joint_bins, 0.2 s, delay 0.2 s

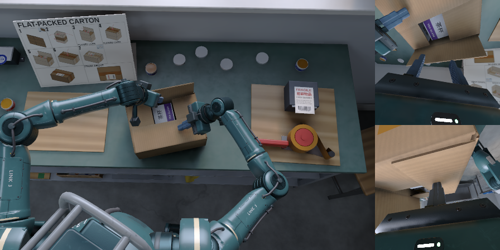R joints 52 46 -61 82 107 -74 -80, 476 -169 130, -13 67 -74, -98 -20 -2, 0. L joints 98 7 -103 78 84 -62 53, 552 -64 246, 34 -21 -92, 37 93 -7, 60. Torso joints 487. Base. Camera 123 -194 1265, 30 0 -95, 1 -100 0

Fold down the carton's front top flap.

128 128 128 128 128 128 128 0 126 139 128 133 134 142 94 140 129 128 128 128
